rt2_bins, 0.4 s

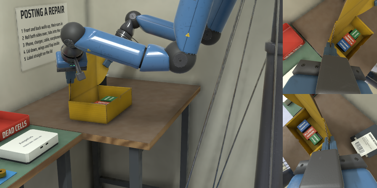R 579 -23 159, 31 56 -77, 88 -47 1, 6. L 540 267 169, 46 -46 -76, -72 -69 -1, 2. Base. Camera -241 1262 492, 43 -85 -29, -89 -45 0

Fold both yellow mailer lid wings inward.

0 113 138 126 134 120 44 255 116 114 126 125 118 210 255 128 128 128
